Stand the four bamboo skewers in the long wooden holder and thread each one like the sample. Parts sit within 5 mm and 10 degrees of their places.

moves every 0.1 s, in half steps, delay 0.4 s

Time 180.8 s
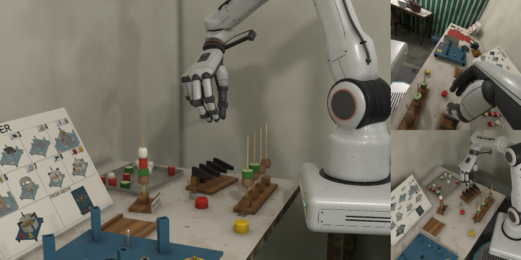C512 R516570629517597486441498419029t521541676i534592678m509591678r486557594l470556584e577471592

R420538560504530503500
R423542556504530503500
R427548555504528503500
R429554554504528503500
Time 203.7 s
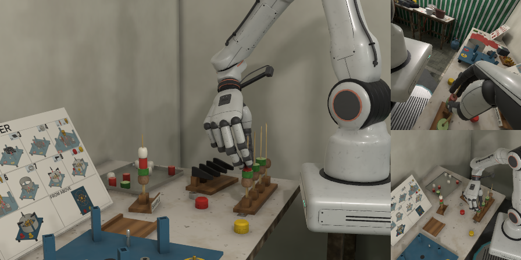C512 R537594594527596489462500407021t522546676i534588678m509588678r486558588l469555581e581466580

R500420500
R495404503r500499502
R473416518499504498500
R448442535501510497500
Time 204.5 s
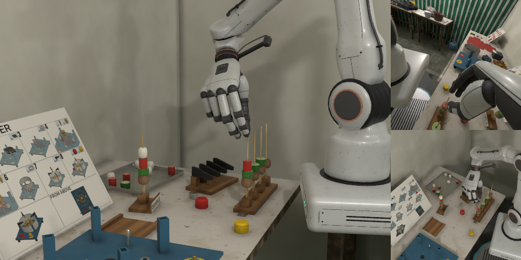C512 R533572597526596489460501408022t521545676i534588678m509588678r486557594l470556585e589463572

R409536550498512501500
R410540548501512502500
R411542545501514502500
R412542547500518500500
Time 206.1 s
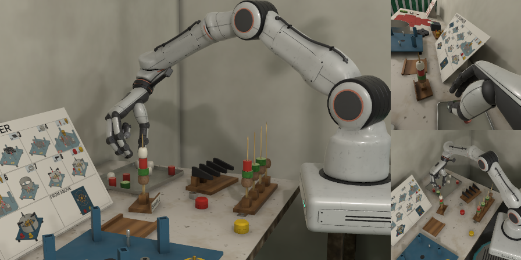C512 R455599637519594471414502450022t521545676i534588678m509588678r486557594l470556585e543504612

R487522506
R496506502
hold
hold
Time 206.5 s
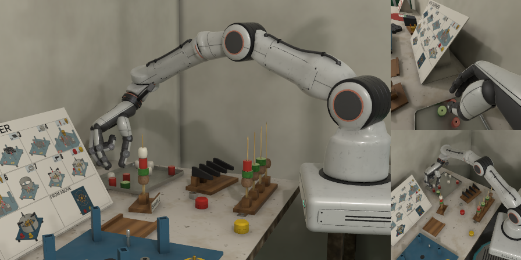C512 R440610643512593466405501467022t521545676i534588678m509588678r486557594l470556585e537518616

R502512499503502501500
R502524499
R501528497
R501526497
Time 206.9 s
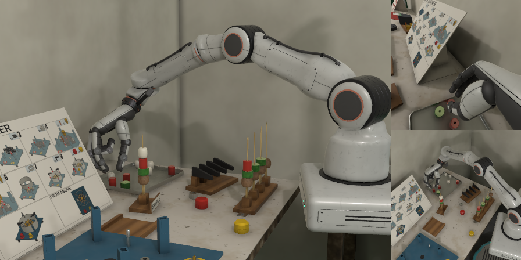C512 R439612643510594467405499469022t521545676i534588678m509588678r486557594l470556585e537520616

R502522499
R502518499
R502510499
hold
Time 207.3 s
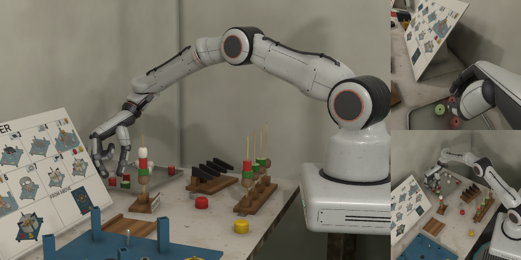C512 R439617643510594467405499470022t521545676i534588678m509588678r486557594l470556585e536521616

hold
Rt500502500i500496500m500496500
Rt500505500i500494500m500494500
Ri500494500
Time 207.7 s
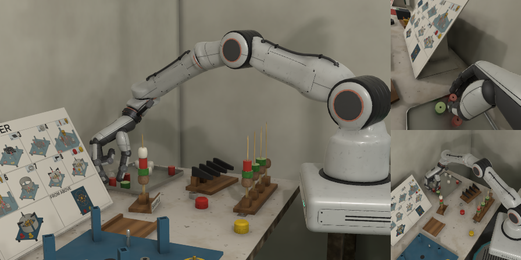C512 R439620644510594467405499470022t521545676i534588678m509588678r486557594l470556585e536523617

Rt500499500i500498499m500494499
Rt500502499i499497499m499498499
Rt500505499i499497499r500501497l500500497
Rr500500496l501500496
Rr500500496
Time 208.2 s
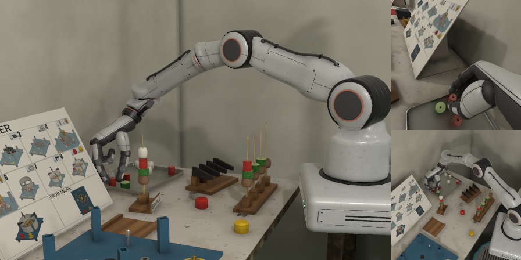C512 R439620644510594467405499470016t521547677i534584679m509583679r486557594l470556585e536523617

Rr500500496l501501497
hold
Rr500501497l500501498
hold
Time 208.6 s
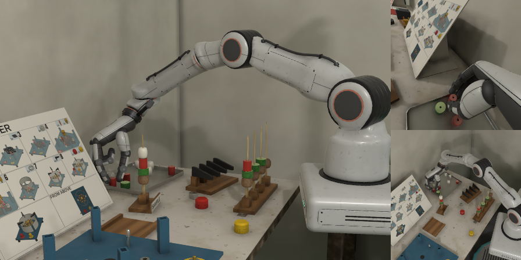C512 R439620644510594467405499470015t521547677i534583678m509582678r486557592l470556582e536523617

hold
hold
R503498496
hold
hold
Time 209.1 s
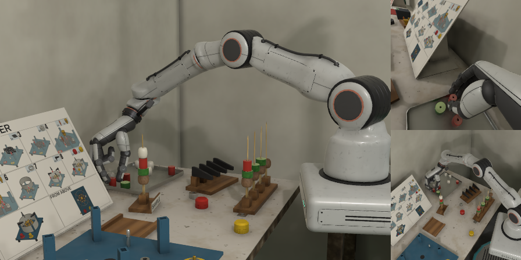C512 R439620644510594467405499470015t521547677i534583679m509582678r486558587l470557579e536523617

hold
R502472499
R505444497
R523424493501494502500
R547426483500490500500
R569430477500484500500
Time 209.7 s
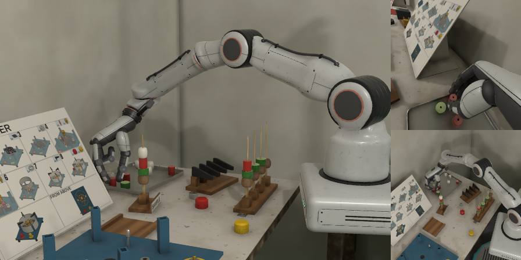C512 R439620643510594467405499470015t521547677i534583679m509582678r486558587l470557579e536523617

R583438469500480500500
R591440468500478500500
R591442468499478498500
R591440468499476498500
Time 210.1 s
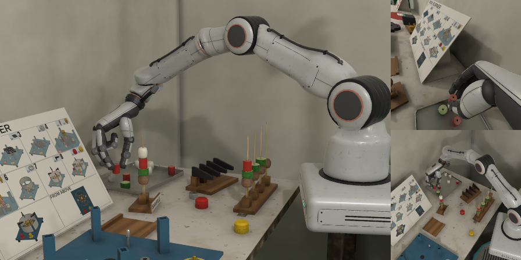C512 R444607642510594468406499467015t521547677i534583678m509583678r486558587l470557579e540512614

R591442468499476498500
R593442467499478498500
R593442467498478496500
R593444467498476496500
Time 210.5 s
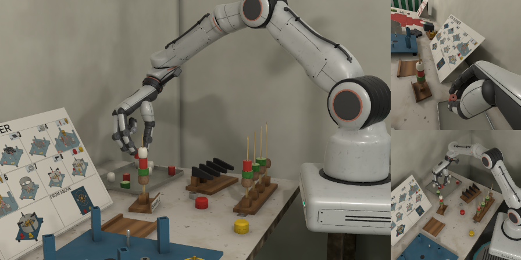C512 R462594636513595471412498453015t521547677i534583678m509583678r486558587l470557579e550495609

R594448469499476498500
R597452467499476498500
R599458466499476498500
R603462464498474496500
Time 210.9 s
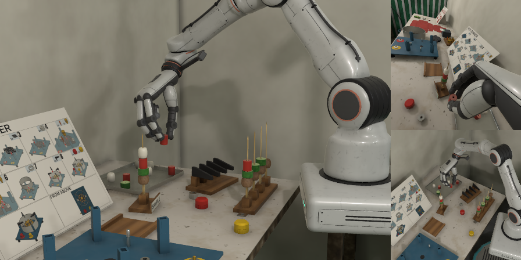C512 R482582629517595475420499440015t521547677i534583678m509583678r486558587l470557579e560482602

R603468464498474496500
R601476465499474498500
R605482463499472498500
R604488466499472498500
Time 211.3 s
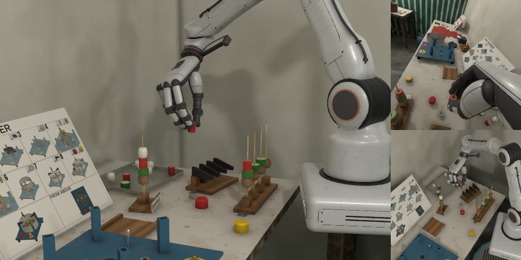C512 R502573622521596479432499427015t521547677i534583678m509583678r486558587l470557579e571473593

R597496467498474496500
R580500473498478496500
R555502481498484496500
R529502490
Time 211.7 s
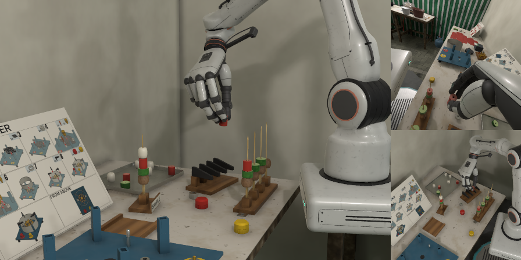C512 R525567615524596484447499415015t521547677i534583678m509583678r486558587l470557579e582466583

hold
R500500500
hold
hold
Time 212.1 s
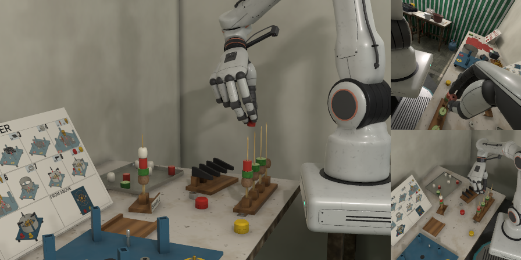C512 R541567609526596489461500408015t521547677i534583678m509583678r486558587l470557579e589464575

hold
R500500500
hold
R500500500
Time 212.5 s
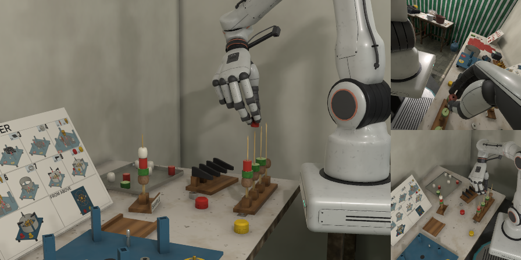C512 R543567609528595488462500408015t521547677i534583678m509583678r486558587l470557579e589464575

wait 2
R501506502
R501514502
R501514502
R501512502
R500506500
hold
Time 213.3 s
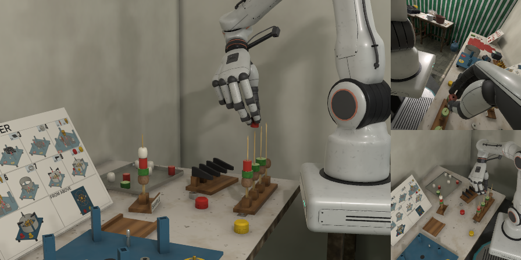C512 R542568609528595488462500408015t521547677i534583678m509583678r486558587l470557579e589464576

hold
hold
R502520499
R502544499
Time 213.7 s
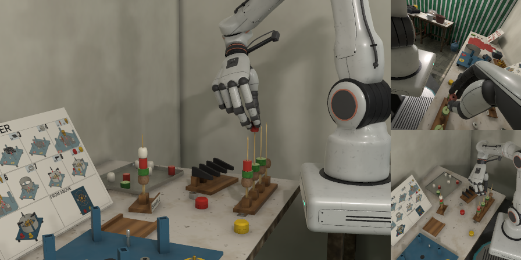C512 R542571609528595488462499408015t521547677i534583678m509583678r486558587l470557579e588464577

R502564499
R502572499
R500568500
R501558497
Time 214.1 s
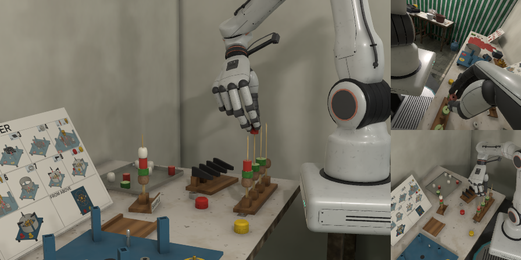C512 R542574609528595488462500408015t521547677i534583678m509583678r486558587l470557579e588464577

R501540497
R502526499t500503499r500501499l500500499
R500510500t500501500i500499500m500499500r500500499l500500499
Rt500499500i500501500m500501500r500499500l500500501
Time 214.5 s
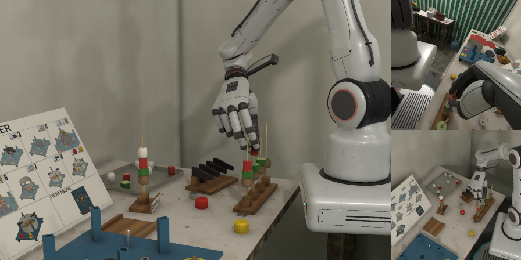C512 R542588609528595487462499408015t521547677i534583678m509583678r486558587l470557579e582467584

Rt500499500i500502500m500502500r500500501l500500501
Rt500498500i500502500m500503500
Rt500497500i500503500m500503500
Ri500504500m500504500
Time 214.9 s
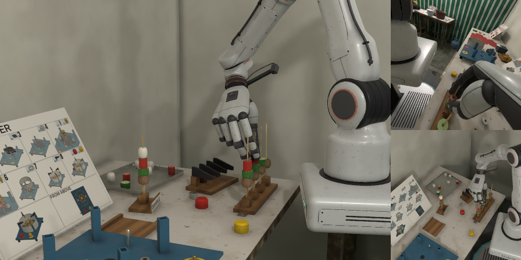C512 R542594609528595488462500408016t521546677i534584679m509583678r486558586l469557578e580468587

Rt501500500i500503500r500500503l501500502
Ri500501500
Rr500499504l500500502
Rr500500503l500500502
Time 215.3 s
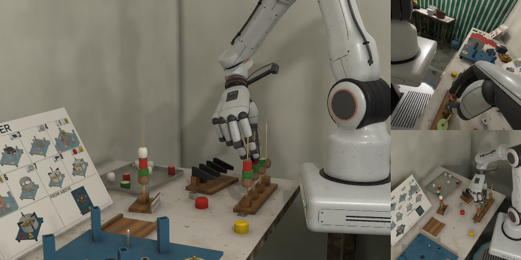C512 R542593609528595488462500408021t521544677i534587679m509586678r486558587l469557579e580468587

Rt500501500r500500503l500500502
hold
Rl501499501
Rl501499501
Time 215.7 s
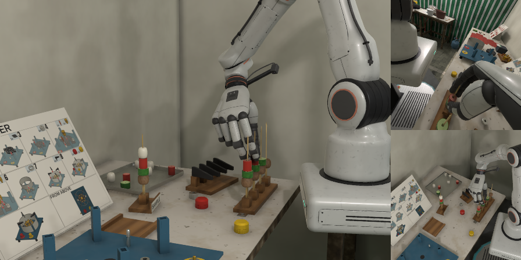C512 R542593609528595488462500408023t522544677i534588679m509588678r486557591l469557581e580468587

R502494499
R502474499r500500501l500499501
R500448500
R500420500
R496404502500502500500t500498500i500501500m500501500
R478414509500512500500t500496500i500503500m500503500
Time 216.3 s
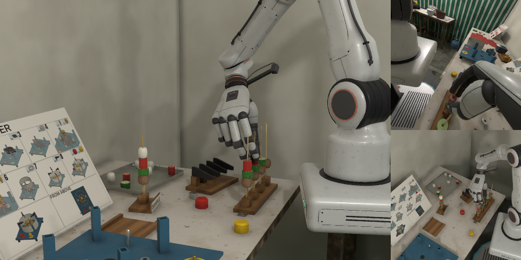C512 R542593609528595488462500408022t522545677i534588679m509588678r486558593l470556584e581468587

R456436515500524500500
R441470521499532498500
R433494522500536500500
R429510524500538500500
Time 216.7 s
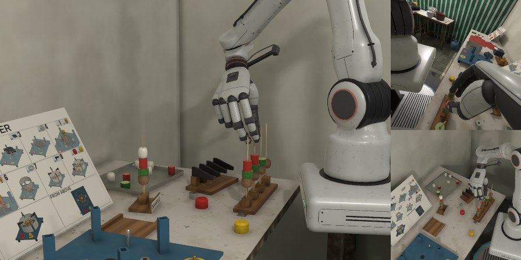C512 R542578609527596489461500408023t522545677i534588679m509588678r486557594l469555584e586465579

R429514524503538501500
R428520525504538503500
R427524523504538503500
R427530523504538503500
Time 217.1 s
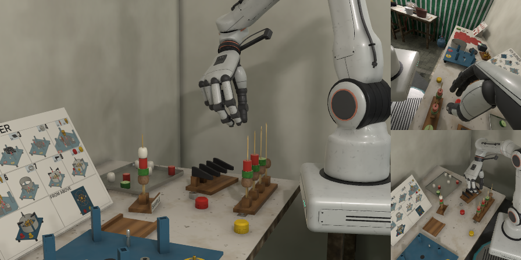C512 R530569613524596484443500418029t521541677i534591679m509591678r486557594l469555584e586465580

R425532524504538504500
R425536524504540504500
R425540524504538503500
R423544525504538503500
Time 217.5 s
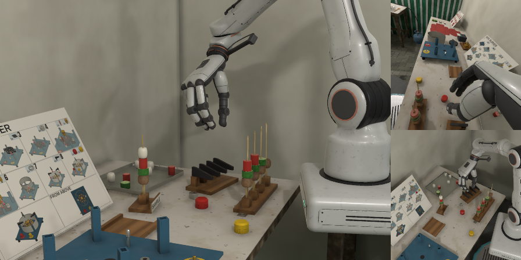C512 R515574618519596478422501437029t521541677i534591679m509591678r486557594l469555584e581467585

R423548525504538504500
R425550524506538504500
R423554525506538504500
R423554525506538504500
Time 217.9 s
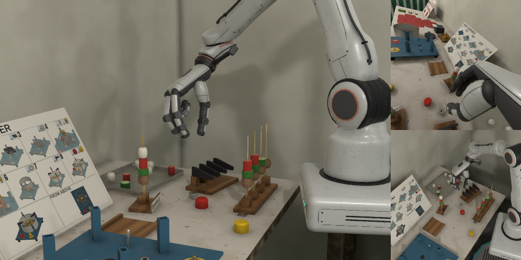C512 R498581624512596475408502461029t521541677i534591679m509591678r486557594l469555584e576470589

R423554525504538504500
R422554523504538504500
R424554522506538504500
R426552522506538504500
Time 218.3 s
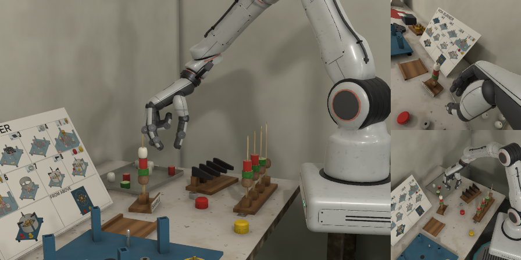C512 R481592629505596474401502488029t521541677i534591679m509591678r486557594l469555584e569474593

R427552523506536504500
R442542518505530502500
R459528512504522503500
R479512506
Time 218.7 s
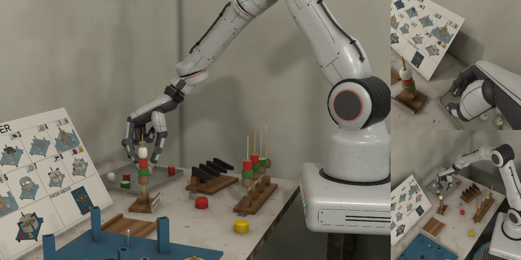C512 R464604635498597475401501515029t521541677i534591679m509591678r486557594l469555584e560480597

R495502503504504503500
R500498500
hold
R502502499
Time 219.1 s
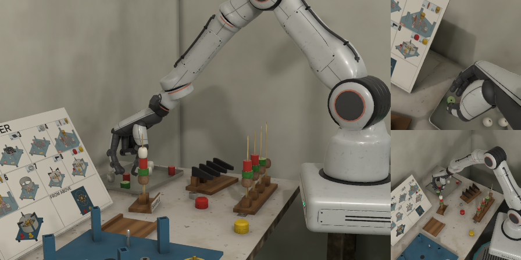C512 R451613639492597478407501536029t521541677i534591679m509591678r486557594l469555584e552486598

R503512501
R505522502
R504526503500502500500
R503524501
